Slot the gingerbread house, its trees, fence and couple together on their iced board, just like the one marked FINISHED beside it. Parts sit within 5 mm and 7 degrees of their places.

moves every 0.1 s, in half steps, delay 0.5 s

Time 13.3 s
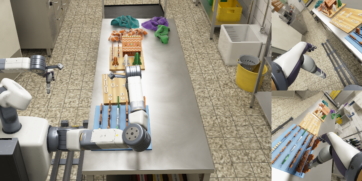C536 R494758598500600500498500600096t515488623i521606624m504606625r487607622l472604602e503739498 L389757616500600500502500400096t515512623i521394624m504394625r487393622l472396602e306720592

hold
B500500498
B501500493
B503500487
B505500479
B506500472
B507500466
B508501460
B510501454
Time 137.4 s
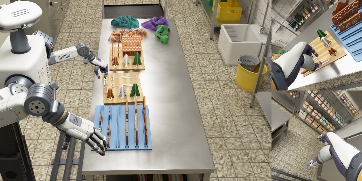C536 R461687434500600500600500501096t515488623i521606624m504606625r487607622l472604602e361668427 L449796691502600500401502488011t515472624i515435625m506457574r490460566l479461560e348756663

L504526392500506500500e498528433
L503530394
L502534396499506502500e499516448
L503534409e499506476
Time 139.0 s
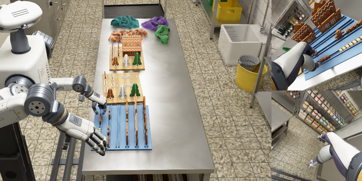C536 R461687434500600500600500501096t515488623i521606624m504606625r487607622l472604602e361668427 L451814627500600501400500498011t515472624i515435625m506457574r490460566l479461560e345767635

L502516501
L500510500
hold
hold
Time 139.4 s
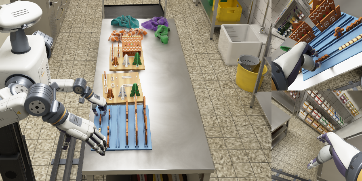C536 R461687434500600500600500501096t515488623i521606624m504606625r487607622l472604602e361668427 L451818627500600500400500498011t515472624i515435625m506457574r490460566l479461560e345767634

hold
Lt500495500i501505500
hold
Li500505500
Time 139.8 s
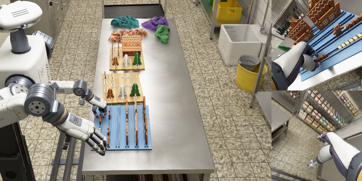C536 R461687434500600500600500501096t515488623i521606624m504606625r487607622l472604602e361668427 L451821627500600500400500498011t515472624i515435625m506457574r490460566l479461560e345767634

Lt500496500i500505500
Lt500496500i500505500
Lt500496500i501506500
Lt500496500i501506500
Lt500498499i500504499
Lt501493498i501507497m500500498r500500498l500500498
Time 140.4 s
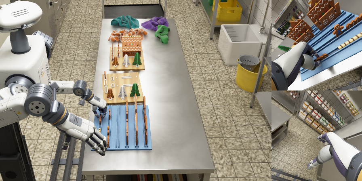C536 R461687434500600500600500501096t515488623i521606624m504606625r487607622l472604602e361668427 L451821627500600500400500498004t515467624i516440626m506456574r490460566l479461560e345767634

Lt501489496i502511495m500500497r500500497l500500497
L499492502t502487495m500500497r500500497l501500497
L499476502m500500497r500500497l501499497
L500456504t501489496m500500497r500500497
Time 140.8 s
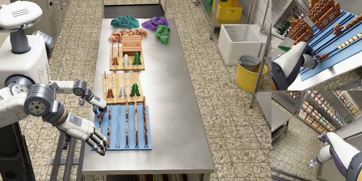C536 R461687434500600500600500501096t515488623i521606624m504606625r487607622l472604602e361668427 L451821627500600500400500498000t515464625i516444627m506456574r490460566l479461560e345767634

L501440509t501491497m500500497r500500497l500500498
L500430528498498499500m500500497r500500497l500500498
L500426554
L501438575500496500500m500500497r500499497l500499498
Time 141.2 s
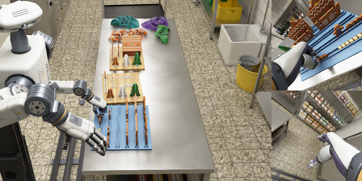C536 R461687434500600500600500501096t515488623i521606624m504606625r487607622l472604602e361668427 L451820628500600501400500498000t515463624i516445626m506456571r490460563l479461557e345767635

L500452592500496500500
L499468601500496500500m500500497l500499498
L501478603500496500500r499499498
L502488606500496500500
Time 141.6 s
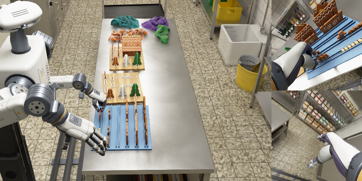C536 R461687434500600500600500501096t515488623i521606624m504606625r487607622l472604602e361668427 L451809630500600500400500497000t515463623i516445626m506456568r490460560l479460554e345766638

L502496606m500499498r499499499l500499499
L501502608501496498500e502472539
L501506608501496498500e505478532
L499510607500496500500e509480531
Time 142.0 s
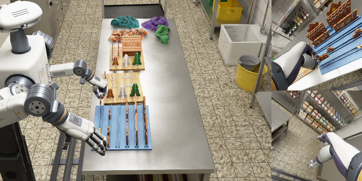C536 R461687434500600500600500501096t515488623i521606624m504606625r487607622l472604602e361669427 L451798648501600500400501495000t515463623i516445626m506456565r490459558l479459552e345761652

L500514605500496500500
L500518605501496498500
L500522605501496498500
L501526603
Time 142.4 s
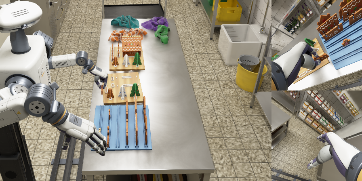C536 R461687434500600500600500501096t515488623i521606624m504606625r487607622l472604602e361669427 L451797671501600500400501492000t515463623i516445626m507455563r490458556l478458551e345754662

L501530601500496500500
L501532591
L500536577503496499500
L499536558503498499500
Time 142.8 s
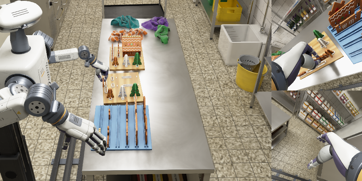C536 R461687434500600500600500501096t515488623i521606624m504606625r487607622l472604602e361668427 L451799693502600499401501490000t515463623i516445626m507455562r490458556l478458551e348750669

L500536539
L500526522
hold
hold
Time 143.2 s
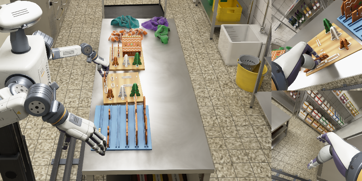C536 R461687434500600500600500501096t515488623i521606624m504606625r487607622l472604602e361668427 L451805714502600499401502487000t515463623i516445626m507455562r490458556l478458551e355748675

hold
hold
L500510500503502499500
L501520498i502512495r500499500
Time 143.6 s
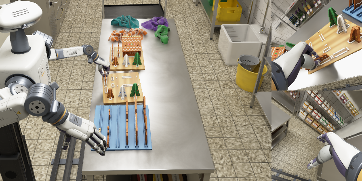C536 R461687434500600500600500501096t515488623i521606624m504606625r487607622l472604602e361668427 L451813723503600499401502486000t515463623i516445626m507455562r490458556l478458551e361749677

L501524498
L500520500501502498500
L500520500
L500518500500500500500
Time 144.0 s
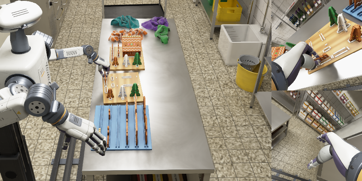C536 R461687434500600500600500501096t515488623i521606624m504606625r487607622l472604602e361668427 L451813723503600500401503486000t515463623i516445626m507455562r490458556l478458551e361749677

L500514500
L500510500
hold
hold
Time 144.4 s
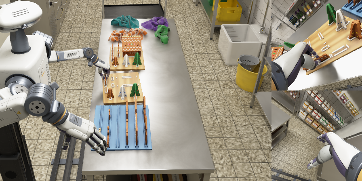C536 R461687434500600500600500501096t515488623i521606624m504606625r487607622l472604602e361668427 L451817723504600501401504488000t515463624i516445625m507455562r490457556l478458551e362751676

hold
L500502500t501495499i501506498
Lt500499500i500501500
Lt500502500i500498500
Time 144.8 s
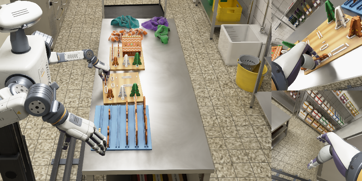C536 R461687434500600500600500501096t515488623i521606624m504606625r487607622l472604602e361668427 L451820723503600501401503488000t515463624i516445625m507455562r490457556l478458551e363752675

Lt500504500i499496500
Lt500507500i499491499m500500502r500501502l500501501
L500500500t500507500m500503504r500501504l501503503
Lt500504500i499495500m500500505l500501504
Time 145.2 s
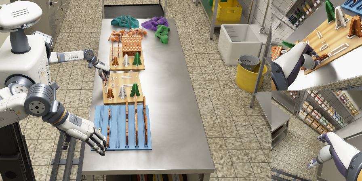C536 R461687434500600500600500501096t515488623i521606624m504606625r487607622l472604602e361668427 L451820723504600501401504488000t515464624i516444625m507455562r490457556l478458551e363752675

Lm500502506r500501506l500501503
L500488500m500500507l501501505
L500466500r500501505
L501442487m499499504r500500502l501500504
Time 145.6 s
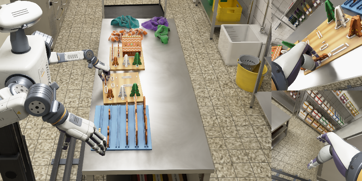C536 R461687434500600500600500501096t515488623i521606624m504606625r487607622l472604602e361668427 L451820723503600501401503488007t515469624i515438625m507455563r490458557l478459551e363752675

L501430464r500500502
L504430435500502500500
L504440412499502502500
L508452396499502502500
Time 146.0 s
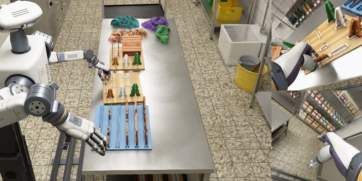C536 R461687434500600500600500501096t515488623i521606624m504606625r487607622l472604602e361668427 L451819723503600501401503488010t515472624i515435625m507457571r490459564l479461557e363752675

L510464392
L512472391500502500500
L511476388497504501500
L511478388
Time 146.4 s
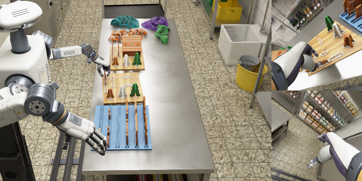C536 R461687434500600500600500501096t515488623i521606624m504606625r487607622l472604602e361668427 L452805714503600501401504488010t515472624i515435625m506457574r490460566l479461560e356748675

L512480387
L513484385500502500500e507534464
L511488384499504502500e514538465
L512490387
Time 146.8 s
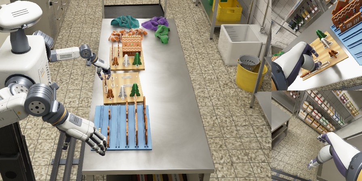C536 R461687434500600500600500501096t515488623i521606624m504606625r487607622l472604602e361668427 L454797691503600501401503490010t515472624i515435625m506457574r490460566l479461560e349749671

L512492387
L512494387500502500500
L511498388500504500500
L512500387
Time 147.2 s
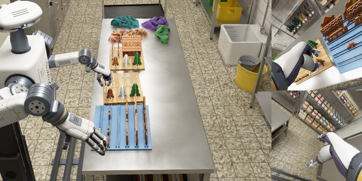C536 R461687434500600500600500501096t515488623i521606624m504606625r487607622l472604602e361668427 L456794667502600501400502491010t515472624i515435625m506457574r490460566l479461560e349755665

L512504387497502501500
L511508388497502501500
L511512388499504502500
L510516386
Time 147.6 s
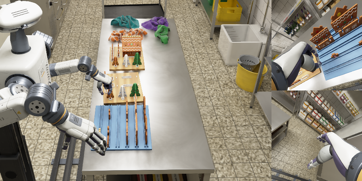C536 R461687434500600500600500501096t515488623i521606624m504606625r487607622l472604602e361668427 L459792643502600501400502493010t515472624i515435625m506457574r490460566l479461560e354763656

L511522388e531522441
L511530390497502501500e541514477
L512540393i501500500e546510492
L510550409499502502500e544508498
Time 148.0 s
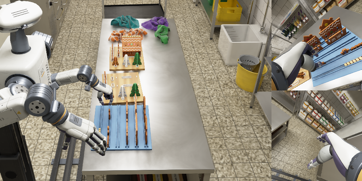C536 R461687434500600500600500501096t515488623i521606624m504606625r487607622l472604602e361668427 L461793620501600500400501494010t515472624i515435625m506457574r490460566l479461560e361771644

L508558426500502500500e532506495
L504560450i499500500e519502501
L502552473
L500538489
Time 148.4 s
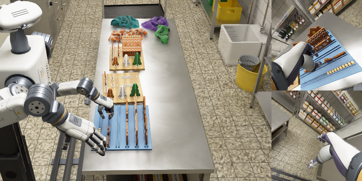C536 R461687434500600500600500501096t515488623i521606624m504606625r487607622l472604602e361668427 L464798596500600500400500496010t515472624i515435625m506457574r490460566l479461560e369777633

L499518497
hold
hold
hold
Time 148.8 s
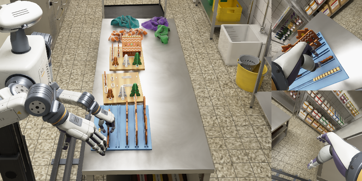C536 R461687434500600500600500501096t515488623i521606624m504606625r487607622l472604602e361668427 L465810582500600500400500497011t515472624i516435625m506457574r490460566l479461560e376778632

L500512500
L500522500
L500526500
L500524500
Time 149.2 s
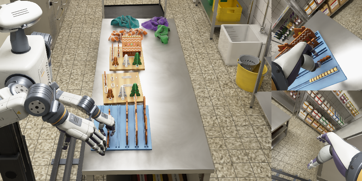C536 R461687434500600500600500501096t515488623i521606624m504606625r487607622l472604602e361668427 L465814582500600500400500497011t515472624i515435625m506457574r490460566l479461560e375778632

L500522500499502502500
L500518500
L499510502500500500500
hold
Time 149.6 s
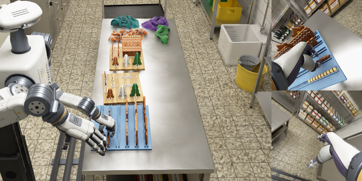C536 R461687434500600500600500501096t515488623i521606624m504606625r487607622l472604602e361668427 L465816581500600500400500497011t515472624i515435625m506457574r490460566l479461560e375778632

hold
hold
Lt500497501i500505500
hold
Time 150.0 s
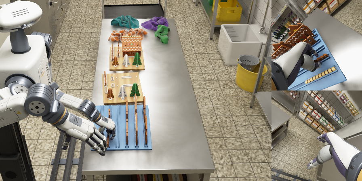C536 R461687434500600500600500501096t515488623i521606624m504606625r487607622l472604602e361668427 L465821582499600500400499498011t515472624i515435625m506457574r490460566l479461560e375778632

Lt500496500i501505500
Lt500495500i501505500
Lt500495500i501505500
Lt500495500i500505500
Lt500495500i500505500
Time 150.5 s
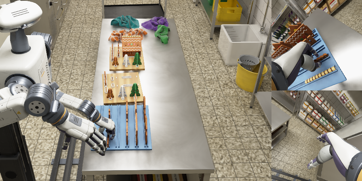C536 R461687434500600500600500501096t515488623i521606624m504606625r487607622l472604602e361668427 L465821582500600500400500498010t515471624i515435626m506457574r490460566l479461560e374778632

Lt500498499i500502499
Lt500494498i501506498m500500499r500500499l500500499
Lt501490496i502510496m501500497r500500497l500500497
Lt501488496i502511496
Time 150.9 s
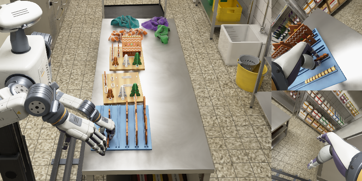C536 R461687434500600500600500501096t515488623i521606624m504606625r487607622l472604602e361668427 L465821582500600500400500498001t515466625i516442626m506457574r490460566l479461560e374778632

Lm500500497r500500497l501500497
L500490500i502512496m500500497r500500497l501499498
L500472500m500500497l501499498
L501450498m500500497r500500497l500500498
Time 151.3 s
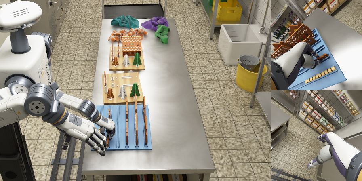C536 R461687434500600500600500501096t515488623i521606624m504606625r487607622l472604602e361668427 L465821582500600500400500498000t515464625i516444626m506457574r490460566l479461560e374778632

L500432500
L500420511m500500497r500499497l500500498e517502505
L499414530e519500516
L497420557m500500497r500499498l500499498e510494534
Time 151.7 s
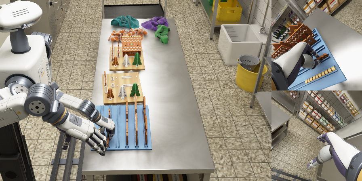C536 R461687434500600500600500501096t515488623i521606624m504606625r487607622l472604602e361668427 L465820582500600500400500498000t515463624i516445626m506456570r490460562l479460556e374778632

L491438583500498500500e496486554
L489460601500496500500m500499498r500499498
L488472607500496500500
L490480608l500499499
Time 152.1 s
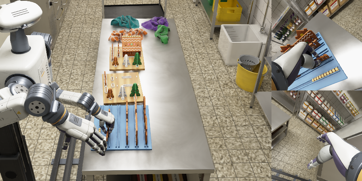C536 R461687434500600500600500501096t515488623i521606624m504606625r487607622l472604602e361668427 L465807582500600500400500498000t515463624i517445626m506456567r490459559l479460554e376778632

L491484610500498500500
L491488610500496500500
L490492608501496498500
L489496612503496499500
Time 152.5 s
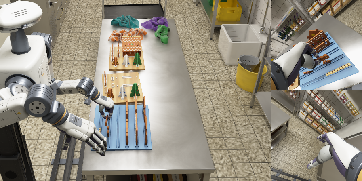C536 R461687434500600500600500501096t515488623i521606624m504606625r487607622l472604602e361669427 L464794598500600500400500496000t515463624i517445626m506456564r490458557l478459552e376775642

L489500612
L489502612500496500500
L489504610
L489506610501496498500
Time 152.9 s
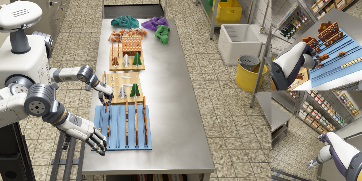C536 R461687434500600500600500501096t515488623i521606624m504606625r487607622l472604602e361669427 L462790621500600499400500494000t515463624i517445626m506455563r490458556l478458551e368766659

L491510612
L489512610501496498500
L489516612
L489520610500496500500
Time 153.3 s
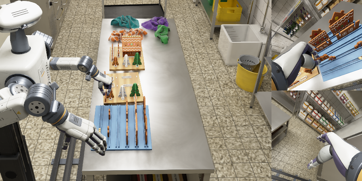C536 R461687434500600500600500501096t515488623i521606624m504606625r487607622l472604602e361669427 L459790644501600499400501492000t515463624i517445626m506455563r490458556l478458551e358754671

L490524608
L490532603503496499500
L490540601503496499500t502489496r499499500
L492550587
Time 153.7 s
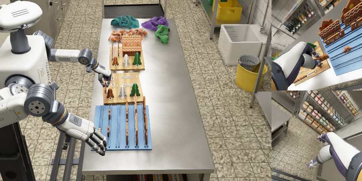C536 R461687434500600500600500501096t515488623i521606624m504606625r487607622l472604602e361669427 L457792670502600499401502489000t515463624i517445626m506455563r490458556l478458551e349741678

L495560562500498500500
L495562535
L499554514
L499536502
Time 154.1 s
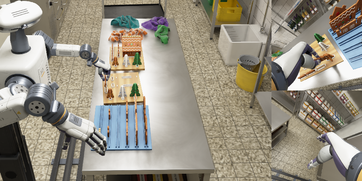C536 R461687434500600500600500501096t515488623i521606624m504606625r487607622l472604602e361669427 L455796690502600499401502487000t515463624i517445626m506455563r490458556l478458551e349737681

hold
L498502499500500500500
hold
L500500500
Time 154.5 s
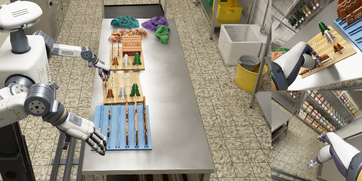C536 R461687434500600500600500501096t515488623i521606624m504606625r487607622l472604602e361669427 L453808704502600499401502486000t515463624i517445626m506455563r489457556l478458551e352736683

L500506500501498498500
L501514498500492494500
L501522498499492491500
L501522498
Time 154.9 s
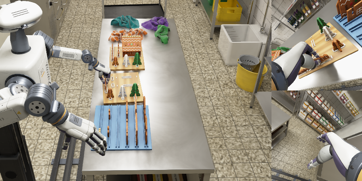C536 R461687434500600500600500501096t515488623i521606624m504606625r487607622l472604602e361668427 L453813704502600499401502486000t515463624i517445626m506455563r489457556l478458551e354738682

L500518500
L500518500t503489497
L500516500
L500512500
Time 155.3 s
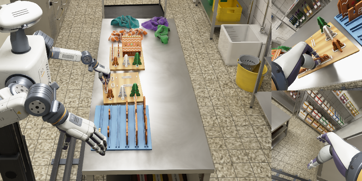C536 R461687434500600500600500501096t515488623i521606624m504606625r487607622l472604602e361668427 L453815704505600499402505482000t515463624i517445626m506455563r489457556l478458551e353740681

L500508500
hold
hold
hold
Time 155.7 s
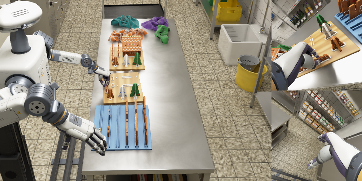C536 R461687434500600500600500501096t515488623i521606624m504606625r487607622l472604602e361668427 L454819704506600499402506482000t516463624i517445626m506455563r489457556l478458551e353742679

Lt502492498i501509497
Lt500497499i500503499
Lt500501500i500499500
Lt500503500i500497500
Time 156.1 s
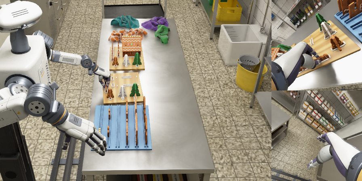C536 R461687434500600500600500501096t515488623i521606624m504606625r487607622l472604602e361668427 L454820704507600500402506482000t516463624i517445626m506455563r489457556l478458551e354743679

Lt501505500i500495500
Lt500509500i499490500m500500502r500502503l500501504
Lt500505500i499492500m500501507r501503504l500501503
Li499496500m500501505r500502506l501502506
Lm500502505l501501503
Lm500501504r500500502l500500503
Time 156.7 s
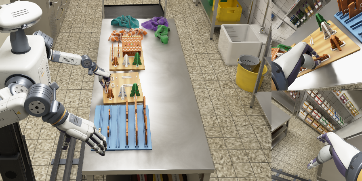C536 R461687434500600500600500501096t515488623i521606624m504606625r487607622l472604602e361669427 L454820704506600499402506482001t515466624i517443626m506455563r489457556l478458551e354743679

L500496500t499500500r500500502l500500502
L499478502r500500502
L497454497m500499502r500500502
L498434478r500500502l501500501
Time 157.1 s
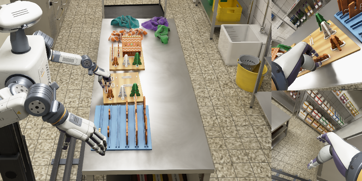C536 R461687434500600500600500501096t515488623i521606624m504606625r487607622l472604602e361668427 L454820704506600499402506482011t516472624i516435626m506456569r490460561l478460556e354743679

L500424455
L504432429499502502500m500500501
L508442407499504502500
L511458395501506503500
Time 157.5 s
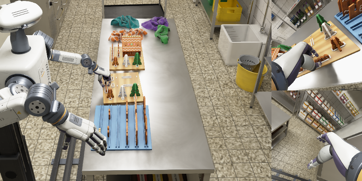C536 R461687434500600500600500501096t515488623i521606624m504606625r487607622l472604602e361668427 L453817704507600499402506482010t515472624i515435626m507457572r490460564l478460558e353742679

L512466393501506503500
L512474391499506502500
L511476388499506502500
L512482387499504502500
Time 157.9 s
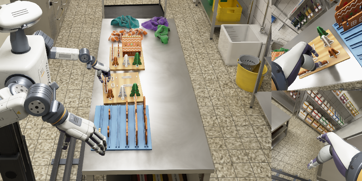C536 R461687434500600500600500501096t515488623i521606624m504606625r487607622l472604602e361668427 L454803693506600499402506483010t515472624i515435626m507457574r490460566l479460559e348740678

L515486385499504502500
L514490387499506502500
L514492387499506502500
L512496387499506504500
